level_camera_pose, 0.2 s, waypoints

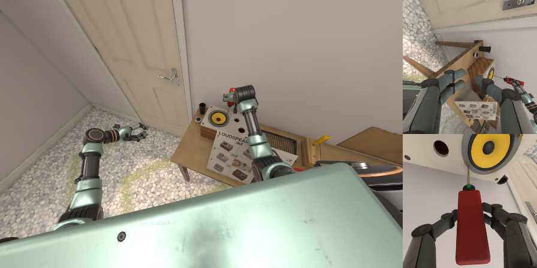R 183 576 589, 1 75 66, -100 -2 3, 35, tips 0 -25 144, 12 27 146, -12 27 146. L -315 639 400, 58 61 54, 44 -79 42, 17, tips 0 17 145, 12 -16 147, -12 -17 147. Base. Camera 1670, 0 86 51, 100 0 0
R546644397501575566400498503035t500500500i500500500m500500500 L421660350558561554544421542017t500500500i500500500m500500500 B500500500

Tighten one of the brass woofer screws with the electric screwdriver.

R546647397501576565400499503020t500535483i500469488m500469488 L421660350558561554544421543016
